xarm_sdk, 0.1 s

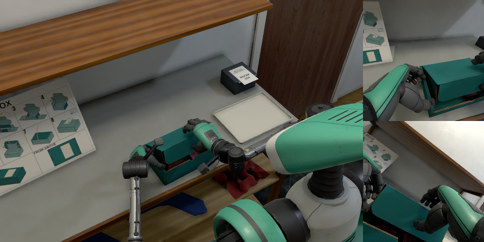R 541 62 145, 67 10 -74, 74 4 68, 46, tips 15 13 125, 21 74 125, 4 73 125, -13 74 122, -27 76 109. L 554 195 88, 5 -58 -81, -99 -12 2, 55, tips 21 -13 124, 23 -84 126, 4 -83 125, -13 -84 122, -27 -85 109. Base. Camera -223 529 1110, 62 -35 -70, -50 -87 -1
right.set_servo_cartesian([541.4, 62.0, 145.2, 137.4, -2.9, 95.4])
right.set_gripper_position(406)
right.move_thumb(14.9, 12.8, 124.6)
right.move_index(21.1, 73.8, 125.2)
right.move_middle(3.6, 73.5, 125.5)
right.move_ring(-12.6, 74.4, 121.5)
right.move_little(-27.2, 75.9, 109.2)
left.set_servo_cartesian([553.7, 194.7, 87.7, 178.4, -35.8, -82.2])
left.set_gripper_position(489)
left.move_thumb(20.6, -12.9, 124.3)
left.move_index(23.1, -83.6, 125.6)
left.move_middle(4.3, -82.7, 125.2)
left.move_ring(-12.6, -83.6, 121.7)
left.move_little(-27.4, -85.4, 109.1)
base.move(0.0, 0.0, 0.0)

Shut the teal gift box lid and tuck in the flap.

right.set_servo_cartesian([545.9, 62.1, 142.3, 135.5, -2.6, 95.9])
right.set_gripper_position(344)
right.move_thumb(14.9, 20.8, 124.6)
right.move_index(21.1, 73.9, 125.2)
right.move_middle(3.7, 73.6, 125.5)
right.move_ring(-12.6, 74.5, 121.5)
right.move_little(-27.2, 76.0, 109.2)
left.set_servo_cartesian([553.2, 193.3, 73.9, 177.5, -35.0, -81.6])
left.set_gripper_position(493)
left.move_thumb(14.7, -11.7, 124.5)
left.move_index(21.1, -81.8, 125.8)
left.move_middle(4.3, -82.0, 125.2)
left.move_ring(-12.7, -83.4, 121.7)
left.move_little(-27.5, -85.4, 109.1)
base.move(0.2, 0.2, 0.0)
